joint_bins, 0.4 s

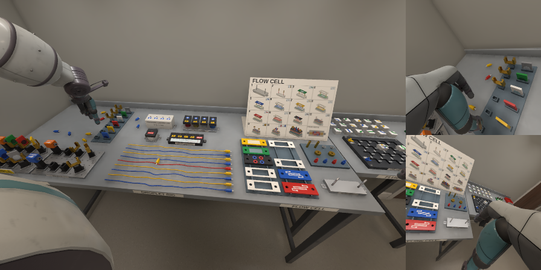R joints 77 54 -36 131 -128 100 -127, 629 -230 222, 0 0 -100, 100 0 0, 119, tips 21 -14 152, 30 130 154, 6 130 155. L joints 24 122 -47 98 74 -42 107, 417 891 106, 0 -1 -100, -3 -100 1, 30, tips 21 -23 153, 22 -93 154, 8 -54 92. Torso joints 454. Base. Head 36 40. Camera 198 50 560, 62 45 -64, 59 -81 0

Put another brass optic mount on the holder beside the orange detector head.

128 128 128 128 128 128 128 255 128 128 128 128 128 128 128 128 128 81 100 203 78 151 59 148 64 128 128 128 128 128 128 128 128 128 129 128 128 128 128 128
